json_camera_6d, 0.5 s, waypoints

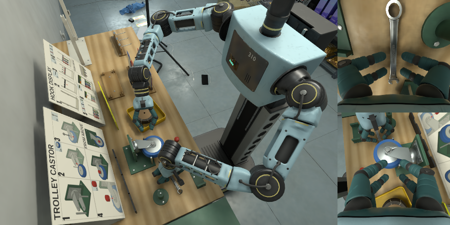R -95 59 880, 11 97 23, -98 14 -11, 24, tips 18 -20 131, 19 20 131, -19 20 131, -19 -19 131. L 4 266 883, 0 59 81, -86 41 -30, 26, tips 19 21 109, 19 -21 109, -19 -21 109, -19 21 109. Base. Camera 1672, 1 -59 -81
{"right": {"position": [-0.095, 0.059, 0.880], "rotation": [0.136, 0.216, -0.967, -0.985, 0.137, -0.108], "gripper": 0.024, "thumb": [0.018, -0.020, 0.131], "index": [0.019, 0.020, 0.131], "middle": [-0.019, 0.020, 0.131], "ring": [-0.019, -0.019, 0.131]}, "left": {"position": [0.004, 0.266, 0.883], "rotation": [0.505, 0.700, -0.505, -0.863, 0.408, -0.297], "gripper": 0.026, "thumb": [0.019, 0.021, 0.109], "index": [0.019, -0.021, 0.109], "middle": [-0.019, -0.021, 0.109], "ring": [-0.019, 0.021, 0.109]}, "base": [0.000, 0.000, 0.000]}

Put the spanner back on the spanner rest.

{"right": {"position": [-0.095, 0.059, 0.880], "rotation": [0.135, 0.216, -0.967, -0.985, 0.137, -0.107], "gripper": 0.024, "thumb": [0.018, -0.020, 0.131], "index": [0.019, 0.020, 0.131], "middle": [-0.019, 0.020, 0.132], "ring": [-0.019, -0.019, 0.131]}, "left": {"position": [0.004, 0.270, 0.888], "rotation": [0.505, 0.700, -0.505, -0.863, 0.408, -0.298], "gripper": 0.019, "thumb": [0.019, 0.016, 0.108], "index": [0.019, -0.016, 0.109], "middle": [-0.019, -0.016, 0.109], "ring": [-0.019, 0.016, 0.109]}, "base": [0.000, 0.000, 0.000]}
